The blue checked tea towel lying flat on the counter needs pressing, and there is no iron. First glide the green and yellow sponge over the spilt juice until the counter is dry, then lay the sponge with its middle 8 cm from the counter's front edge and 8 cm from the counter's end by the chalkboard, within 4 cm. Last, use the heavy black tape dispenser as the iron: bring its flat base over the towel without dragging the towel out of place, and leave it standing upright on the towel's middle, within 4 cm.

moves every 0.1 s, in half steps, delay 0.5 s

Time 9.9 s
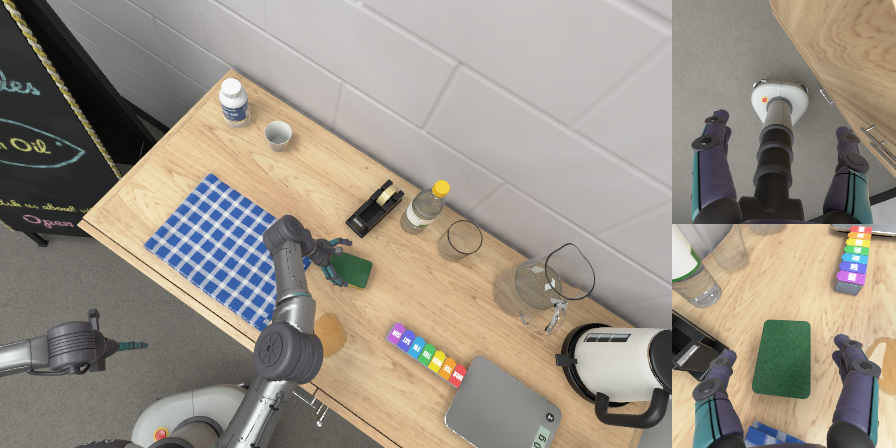C569 R528713305575565487483500401080t500454596i508545597m492545597e500669258 L417716260500600500598500520083t500550596i508451597m492451597e368657239

R500518500
hold
R500502498
hold
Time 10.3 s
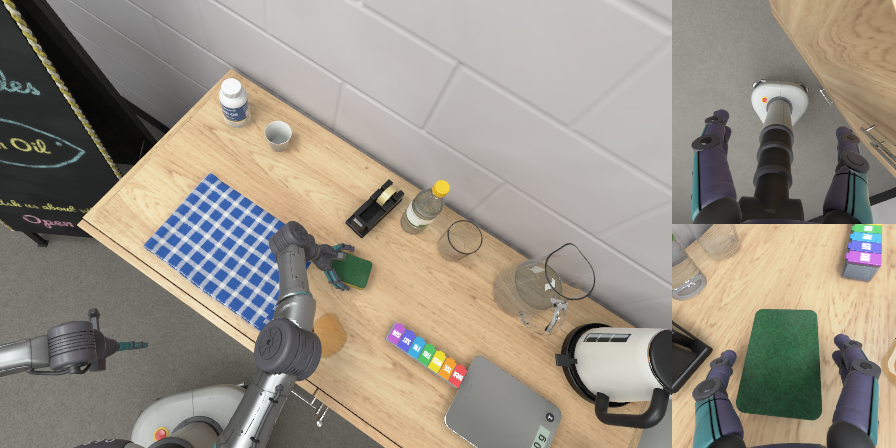C569 R531722305576564486481500402080t500454596i508545597m492545597e500674259 L417716260500600500598500520083t500550596i508451597m492451597e368657239

hold
Rt500502500i500498500m500498500
Rt500506500i500495500m500495500
Rt500509500i500492500m500492500
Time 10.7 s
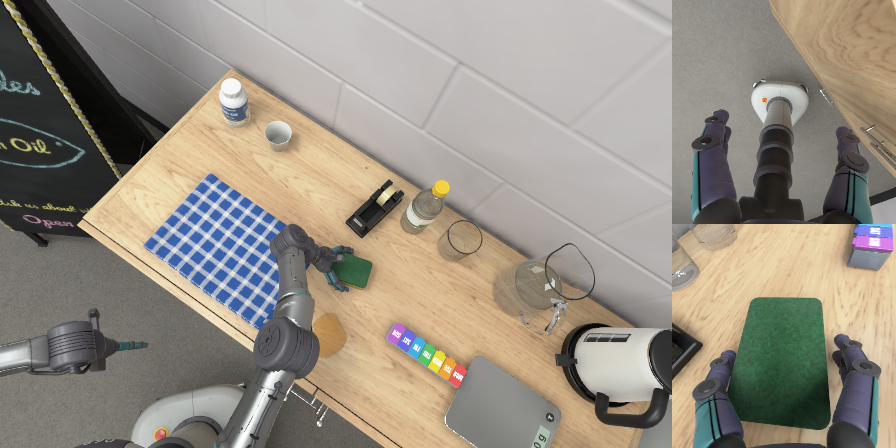C569 R531726305576564486481500402080t500454596i508545597m492545597e499677260 L417716260500600500598500520083t500550596i508451597m492451597e368657239

Rt500511500i500490500m500490500
Rt500509500i500489500m500489500
Rt500507500i500489500m500489500
Rt500506500i500495500m500495500
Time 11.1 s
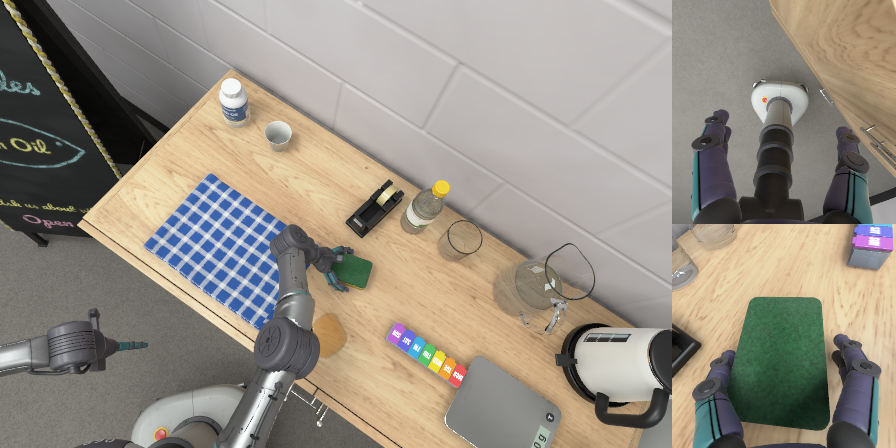C569 R531726305576564486481500402078t500455596i508544597m492544597e499677260 L417716260500600500598500520083t500550596i508451597m492451597e368657239

Rt500507500i500495500m500495500
Rt500504500i500499500m500499500
Rt500514499i500485499m500486499
Rt500530493i500472495m500473495
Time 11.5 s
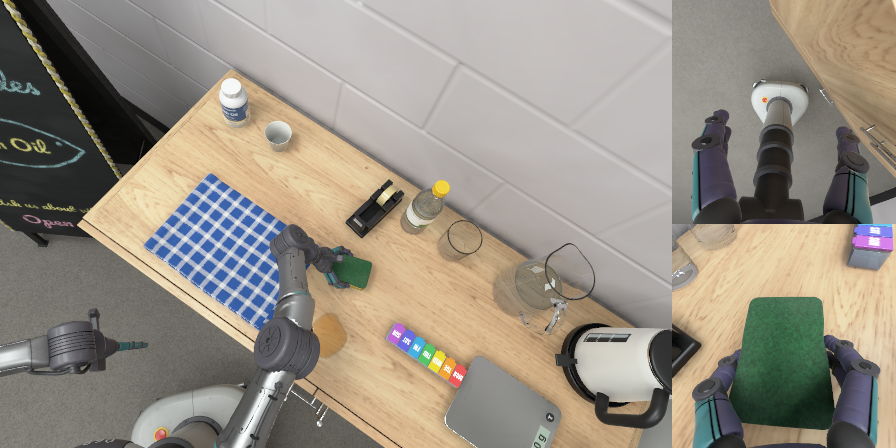C569 R531726305576564486481500402059t500465596i508535597m492534597e499677260 L417716260500600500598500520083t500550596i508451597m492451597e368657239

Rt500540483i500464488m500464488
R500498500t500536482i500468488m500468488
R499494496t500527485i500474489m500473489
R498488490t500516493i500482495m500482494
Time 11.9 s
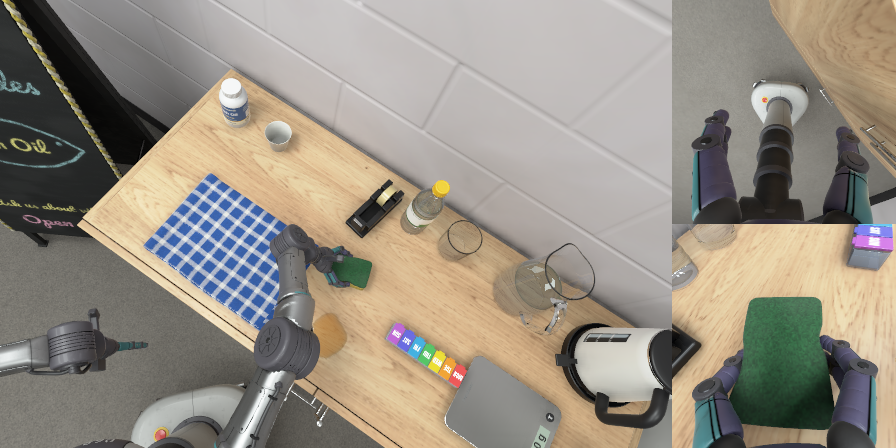C569 R531726305576564486481500402054t500467596i508533597m492533597e499677260 L417716260500600500598500520083t500550596i508451597m492451597e368657239

R496480474t500509498i500489498m500488497
R492478453t500504500i500492499m500492499
R490486427t500503500i500493499m500493499
R489496409498498500500t500504500i500494499m500493499
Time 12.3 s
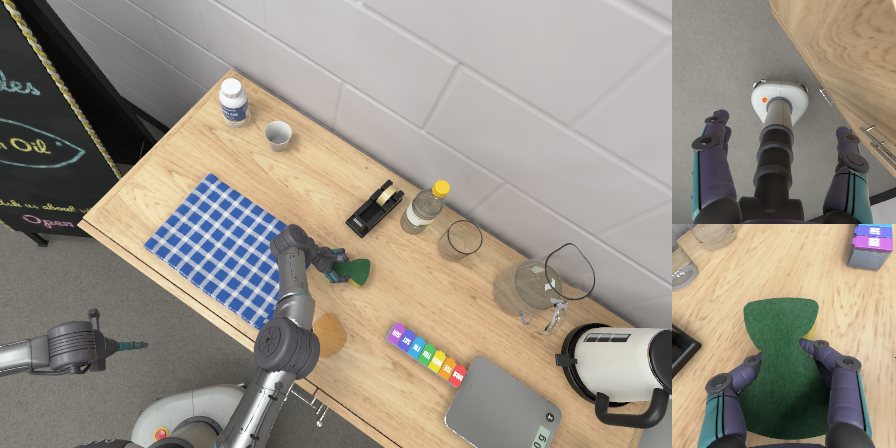C569 R531726305576564486481500402016t500487593i508514594m492515595e499677260 L417716260500600500598500520083t500550596i508451597m492451597e368657239

R486502407t500505500i500495499m500494499
R486502415t500505499
R490502439500500500500t500505499i500495499m500494499
R494500463i500495499m500494498
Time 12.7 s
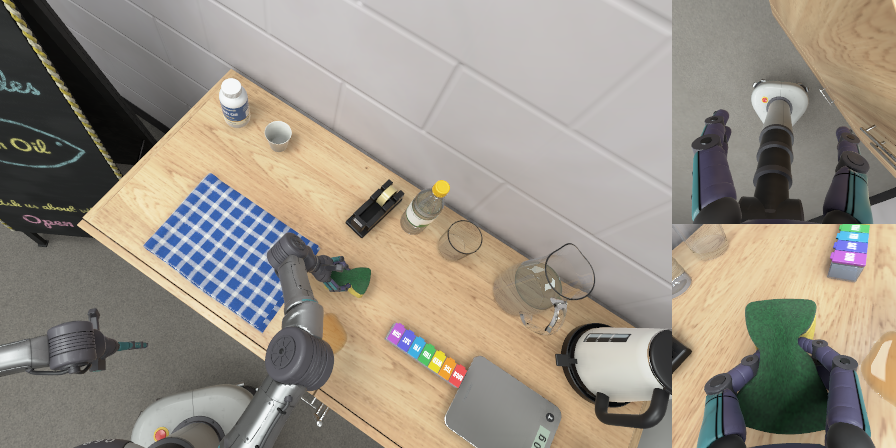C569 R530722297576564486481500402024t500481595i508516597m492516597e504671256 L417716260500600500598500520083t500550596i508451597m492451597e368657239

R497500482t500507499i500495499
Rt500507499i500495499m500494498
hold
Rm500494499
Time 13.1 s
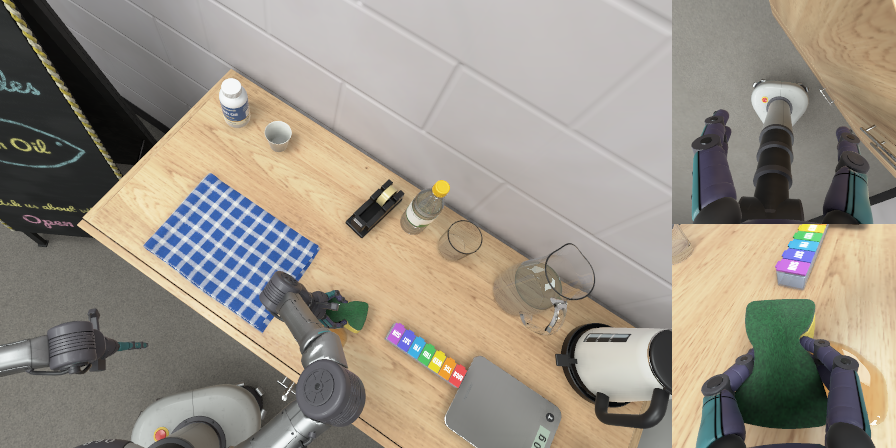C569 R527722279576564487483500402032t500475597i508518597m492518598e517666243 L417716260500600500598500520083t500550596i508451597m492451597e368657239

Rt500507500i500495499
R499504496
R499510494
R497520492
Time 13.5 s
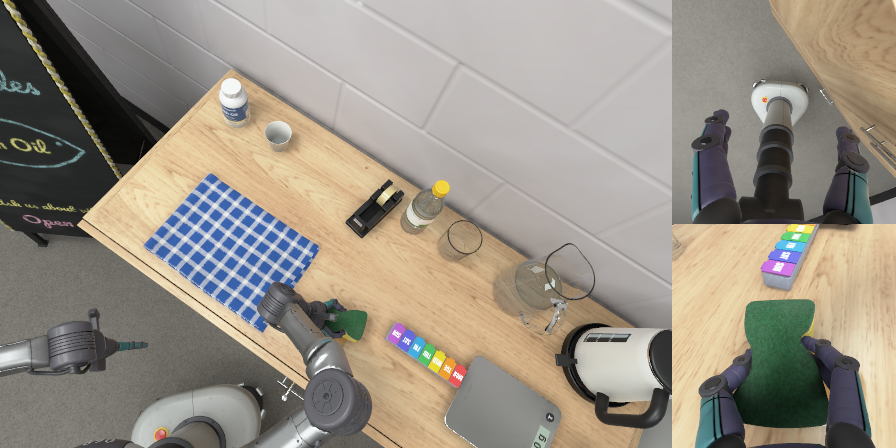C569 R527722275576564487482500402035t500473596i508519598m492520598e519667240 L417716260500600500598500520083t500550596i508451597m492451597e368657239

R493524497t500508499
R485516517
R473508531
R458504517500498502500
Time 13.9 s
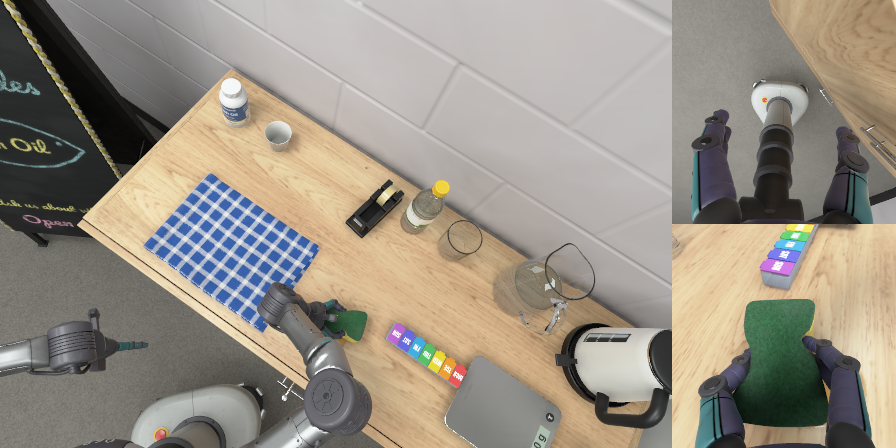C569 R527723275576564486482500402037t500472597i508520598m492521598e519667240 L417716260500600500598500520083t500550596i508451597m492451597e368657239

R454502492
R460502466
R471502450
R484500444e511490482
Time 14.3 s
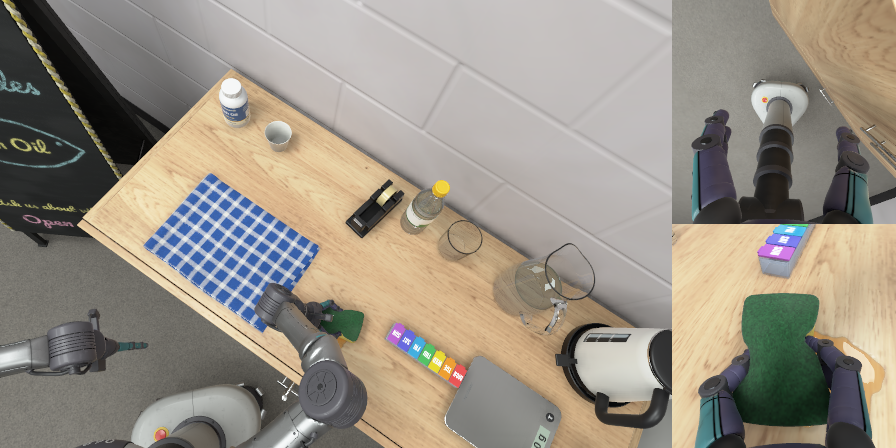C569 R524726276576564486482500402038t500473597i508521598m492521598e517668243 L417716260500600500598500520083t500550596i508451597m492451597e368657239

R498500441e507480481
R515500445e512480474
R529500455e522492464
R540502483
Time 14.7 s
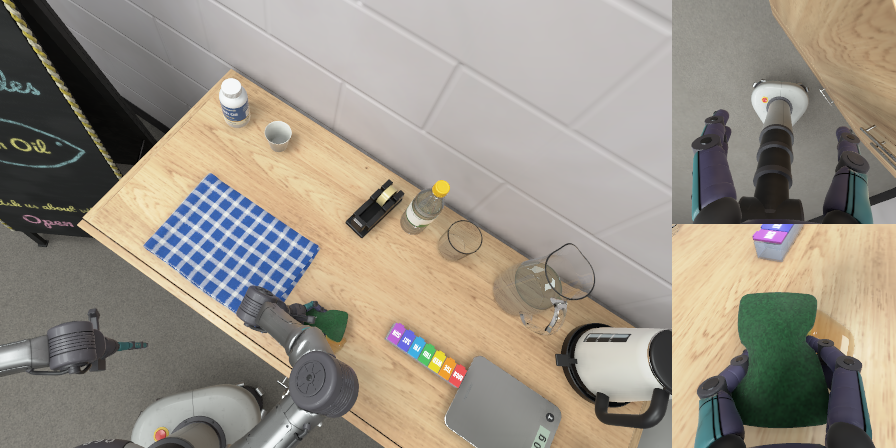C569 R516727273576564487483500401038t500471597i508521598m492520598e514666246 L417716260500600500598500520083t500550596i508451597m492451597e368657239

R545502513
R539502536
R527502550
R514500557
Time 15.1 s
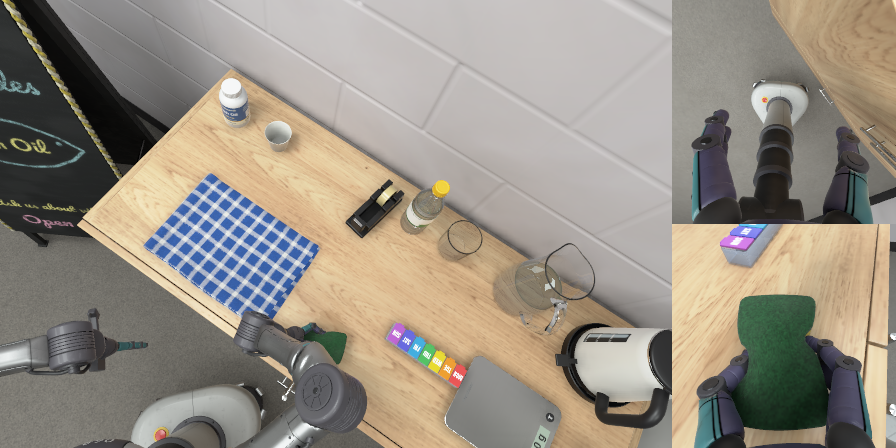C569 R517726262576564487483500401038t500471596i508521598m492520598e516663242 L417716260500600500598500520083t500550596i508451597m492451597e368657239

R502500560
R488496559
R473490555
R454480554
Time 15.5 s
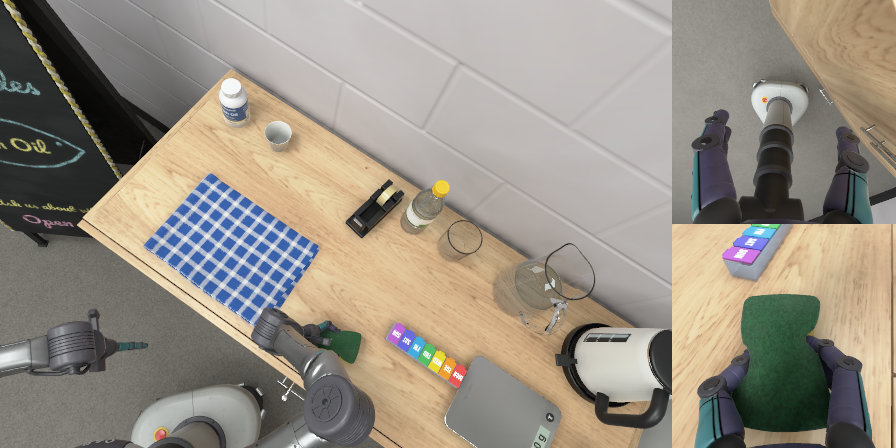C569 R525727266575564487483500401038t500472596i508521598m492521598e519663238 L417716260500600500598500520083t500550596i508451597m492451597e368657239

R436470553
R421470550
R411472548
R404478547500494500500
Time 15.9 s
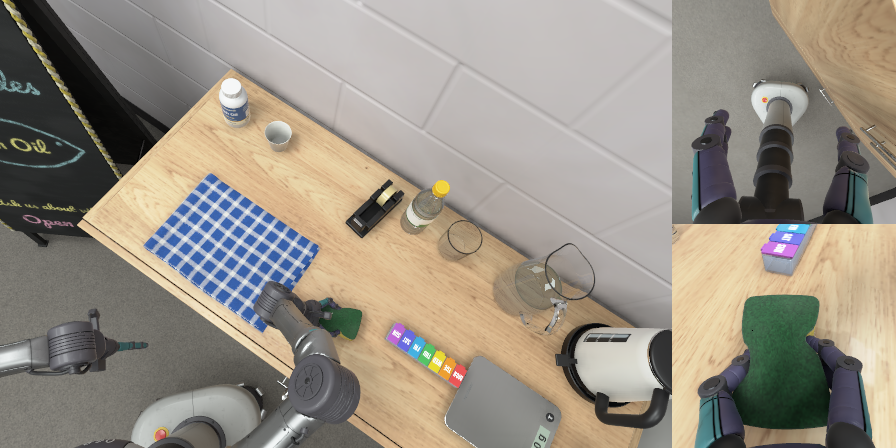C569 R524726278576564487483500401038t500473596i508522598m492521598e514664245 L417716260500600500598500520083t500550596i508451597m492451597e368657239

R404482545500486500500
R404486547500476500500
R404490547500466500500
R404494545500456500500
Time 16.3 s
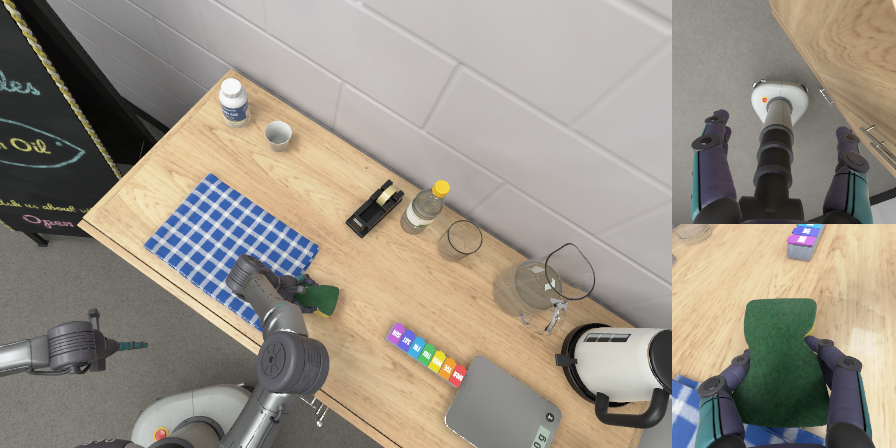C569 R509720289576564487483500401038t500472596i508521598m492521598e502662254 L417716260500600500598500520083t500550596i508451597m492451597e368657239

R406498544502450500500
R410502544502450502500
R419502538500452500500
R440500528500464500500
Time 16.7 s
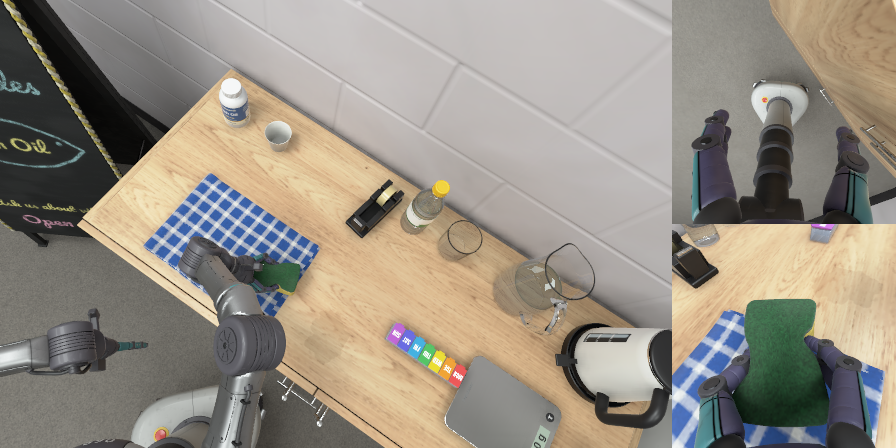C569 R488717300577564497497499400038t500472596i508521598m492521598e485663261 L417716260500600500598500520083t500550596i508451597m492451597e368657239

R461500519500476500500
R481500509
R496500503500496500500
hold
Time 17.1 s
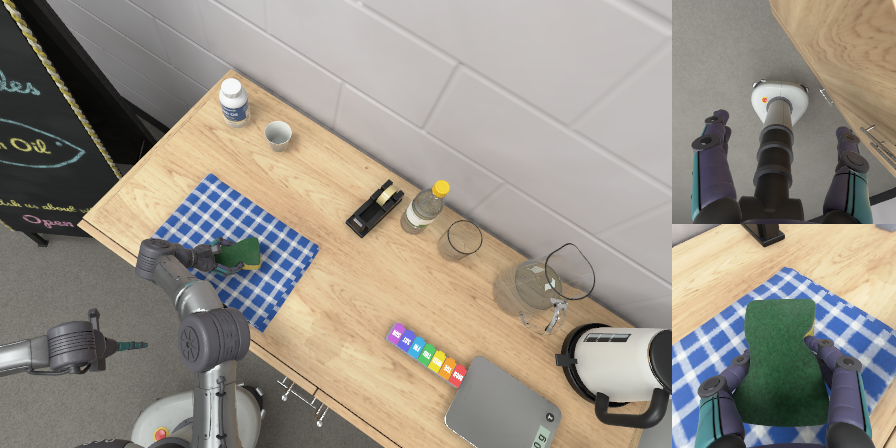C569 R467717310573564525532500405037t500472596i508521598m492521598e472664263 L417716260500600500598500520083t500550596i508451597m492451597e368657239

hold
R500498498
hold
R496500501500496500500
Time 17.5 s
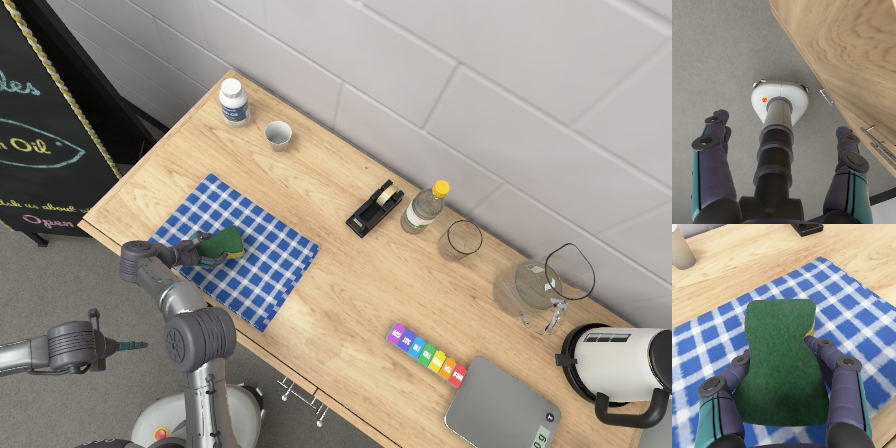C569 R460717313568564536547500411037t500472596i508521598m492521598e466665263 L417716260500600500598500520083t500550596i508451597m492451597e368657239

R489500506500488500500
R476500512500476500500
R459500519500460500500
R447500523500450500500
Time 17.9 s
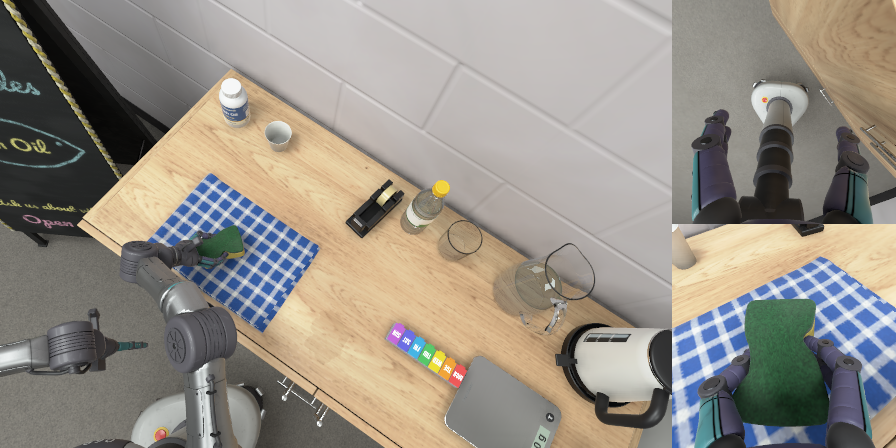C569 R460717313568564536547500412037t500472596i508521598m492521598e467665263 L417716260500600500598500520083t500550596i508451597m492451597e368657239

R444500526500444502500
R442500528500440502500
R442502530500440500500
R440502530500440500500
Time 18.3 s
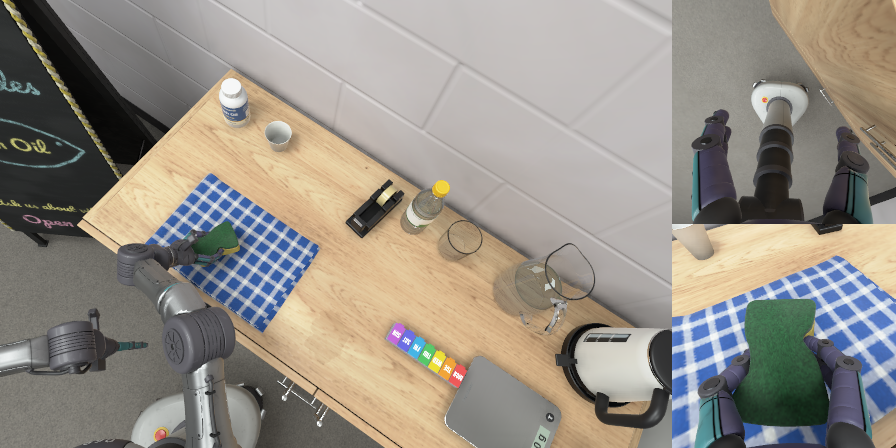C569 R456717315563564545558500419037t500472596i508521598m492521598e466665263 L417716260500600500598500520083t500550596i508451597m492451597e368657239

R440500530500440500500
R442500530500440500500
R442500530500440500500
R442502530500440500500
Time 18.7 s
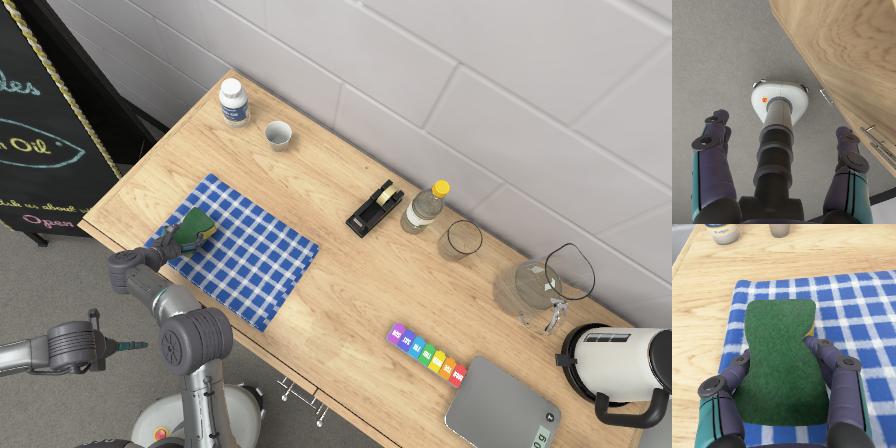C569 R443717321538564566587500451037t500472596i508521598m492521598e465664262 L417716260500600500598500520083t500550596i508451597m492451597e368657239

R442502530500440502500
R444510530500446502500
R450520527502458500500
R463528521502472500500
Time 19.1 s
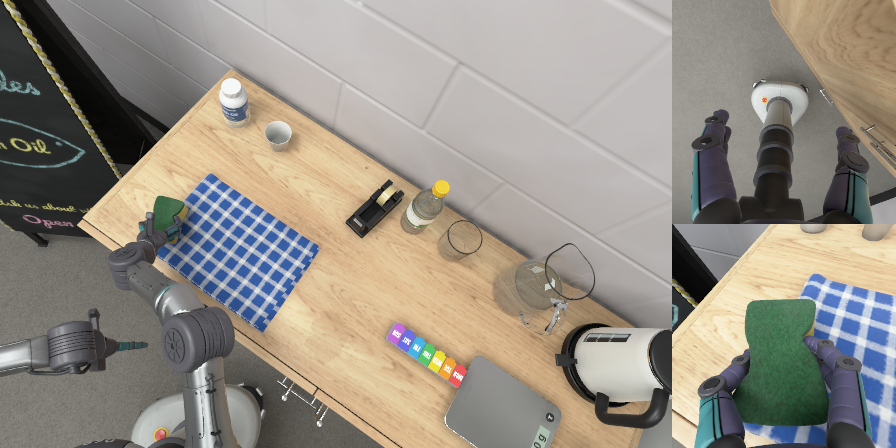C569 R429718328505565576600499494037t500472596i508521598m492521598e465666263 L417716260500600500598500520083t500550596i508451597m492451597e368657239

R478530512
R487524506
R492516503
R496510501
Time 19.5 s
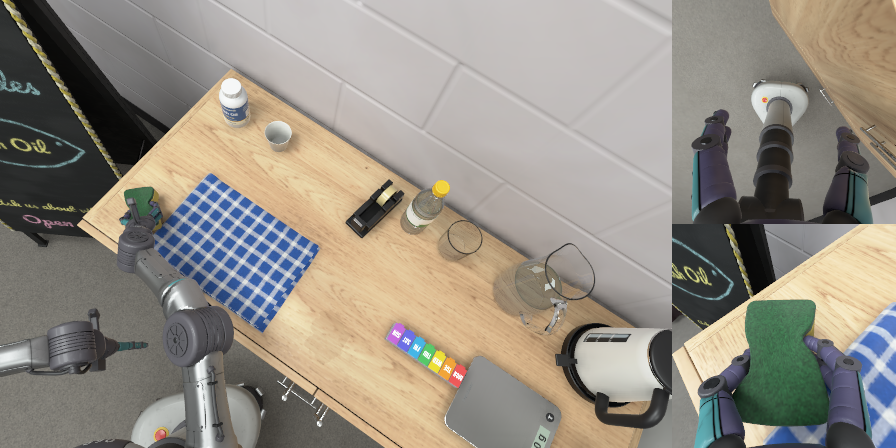C569 R416719335473565572594500535037t500472596i508521598m492521598e464673265 L417716260500600500598500520083t500550596i508451597m492451597e368657239

hold
hold
hold
R500500500t500505500i500495499m500495499
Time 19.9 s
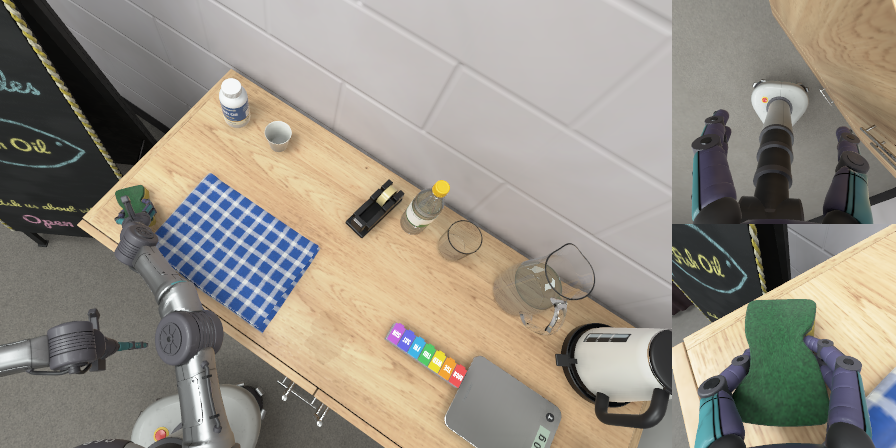C569 R411725337467564569591500543037t500472596i508521598m492521598e458683265 L417716260500600500598500520083t500550596i508451597m492451597e368657239

Rt500497501i500506501m500506501
R500498500t500488500i500517499m500517499
Rt500486499i500519498m500519498
R500496500t500488498i500517497m500517497
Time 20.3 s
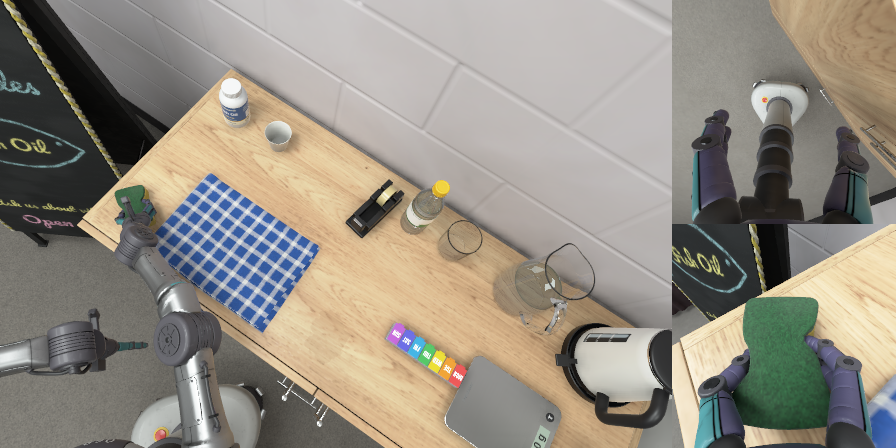C569 R411726337467564570591500542037t500472596i508521598m492521598e457684264 L417716260500600500598500520083t500550596i508451597m492451597e368657239

R500494498i500510498m500510498
R501490496t500498500i500503500m500503500
R503482491
R509466484
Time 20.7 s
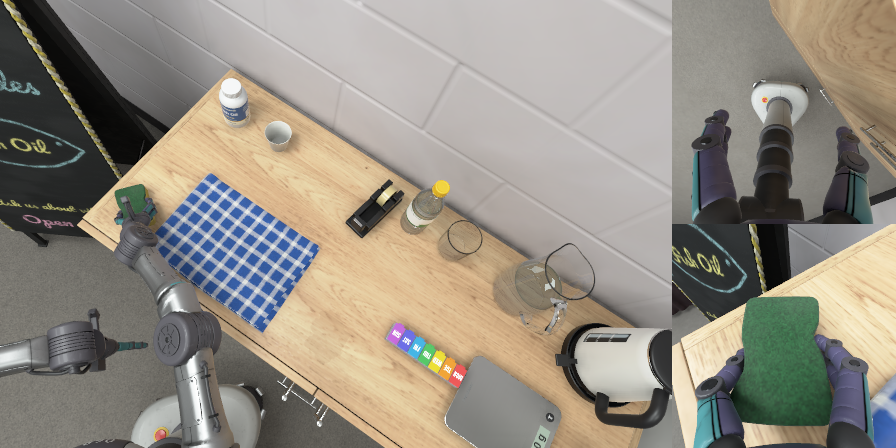C569 R411726337467564569591500543057t500464597i508532598m492532598e457684264 L417716260500600500598500520083t500550596i508451597m492451597e368657239

R519452481500502500500m500499500
R547452480502508500500
R579456485502516502500
R602466491504524501500
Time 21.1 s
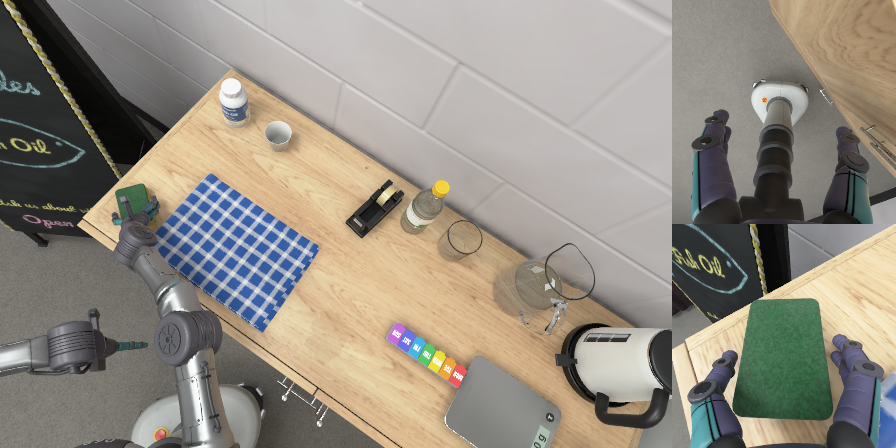C569 R411724337467564569591500543077t500455596i508544596m492544597e458683265 L417716260500600500598500520083t500550596i508451597m492451597e368657239

R613476495506528501500
R615480499506528501500
R617482498504530501500
R617484498506530501500
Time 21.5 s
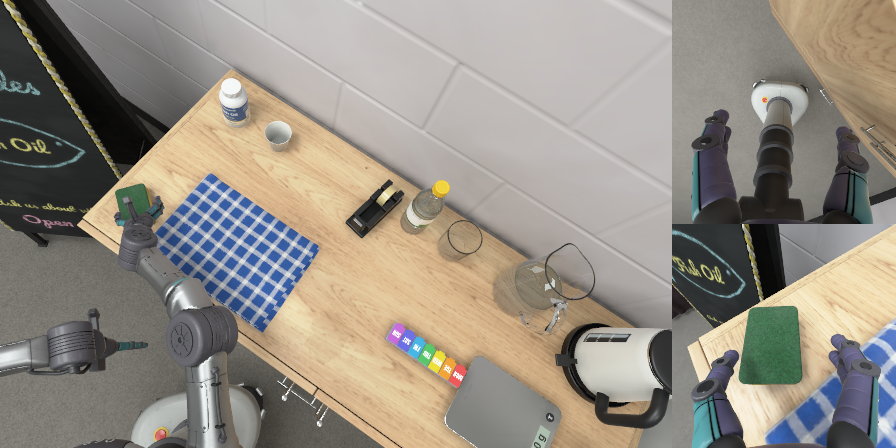C569 R419715333470563571592500539075t500456596i508543597m492543597e466672265 L417716260500600500598500520083t500550596i508451597m492451597e368657239

R617484498506528501500
R618486500507528503500
R618488500507530503500e562510473
R617490498506530501500
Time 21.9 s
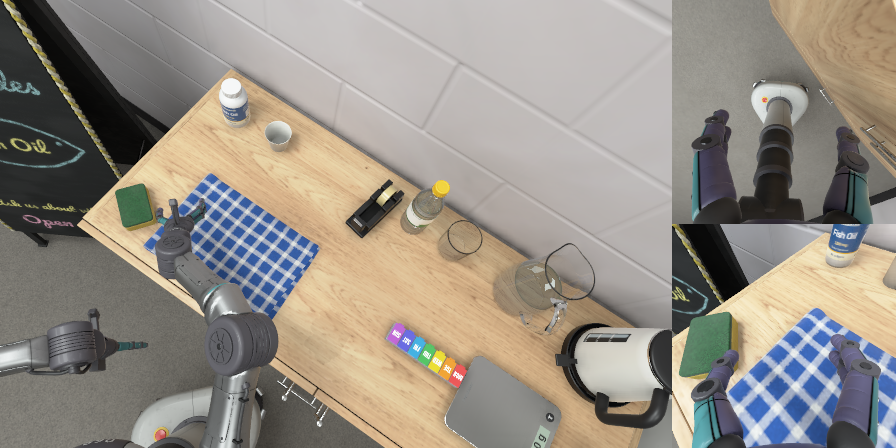C569 R444709333485560579598499519075t500456596i508543597m492543597e482663261 L417716260500600500598500520083t500550596i508451597m492451597e368657239

R620492500506530501500
R620496500506530501500
R618498500506528501500
R617500498506528501500
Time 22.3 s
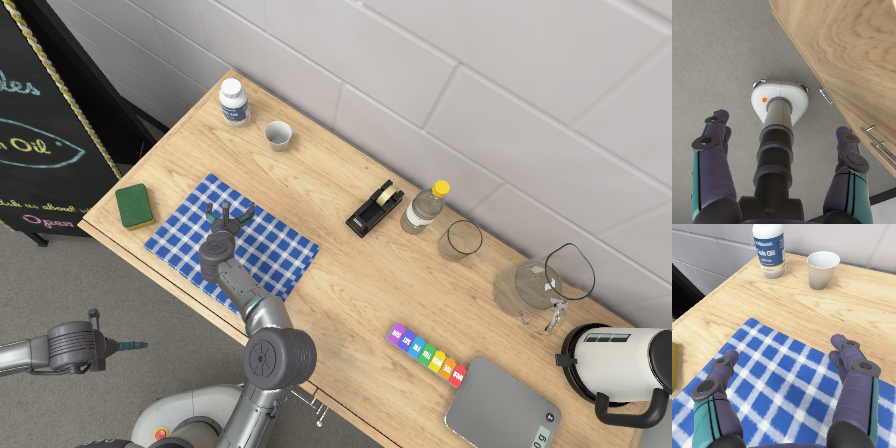C569 R470706333502556583600501497075t500456596i508543597m492543597e497661256 L417716260500600500598500520083t500550596i508451597m492451597e368657239

R617500498506530501500
R618502500506530501500
R618504500504530501500
R609502500504526501500
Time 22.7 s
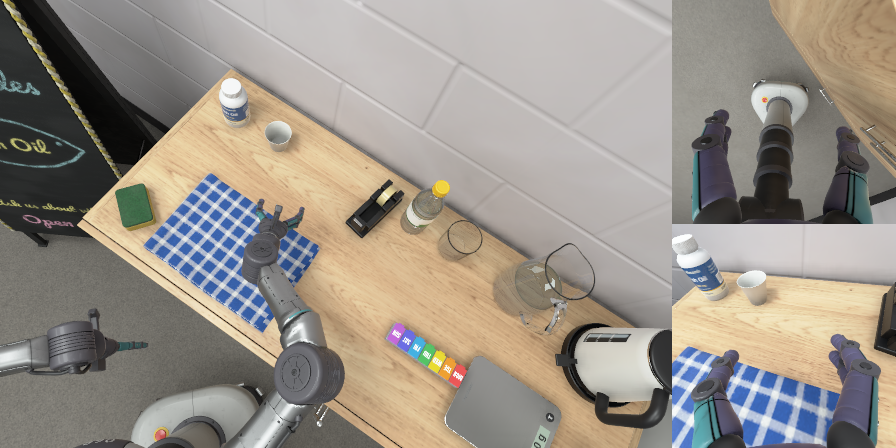C569 R496705333520552583597503475075t500456596i508543597m492543597e508664250 L417716260500600500598500520083t500550596i508451597m492451597e368657239

R595502500506522501500
R567502499504518501500
R540500499502512500500
R518500501
